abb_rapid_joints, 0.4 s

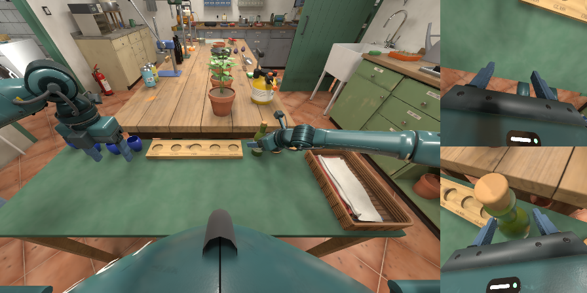R joints 86 51 -109 101 -132 23 43, 575 -159 869, 62 44 -65, 58 -81 0, 78. L joints 81 69 -70 119 -87 102 49, 383 302 983, 0 0 -100, 0 -100 0, 78. Torso joints 366. Base. Head 0 45. Camera 111 0 1296, 71 0 -71, 0 -100 0
T_ROB_R: MoveAbsJ [85.5,50.9,-109.4,101.1,-131.5,23.2,42.6], vmax, fine, tool0;
T_ROB_R: g_MoveTo 77.6;
T_ROB_L: MoveAbsJ [81.1,69.3,-69.7,118.8,-86.9,101.8,49.3], vmax, fine, tool0;
T_ROB_L: g_MoveTo 77.6;
Set_torso [365.7];
Set_base [0.0,0.0,0.0];
Set_head [0.0,45.0];

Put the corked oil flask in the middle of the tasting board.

T_ROB_R: MoveAbsJ [85.4,50.6,-109.4,100.7,-131.4,23.0,42.4], vmax, fine, tool0;
Set_base [0.0,-0.1,0.0];
Set_head [0.1,44.8];
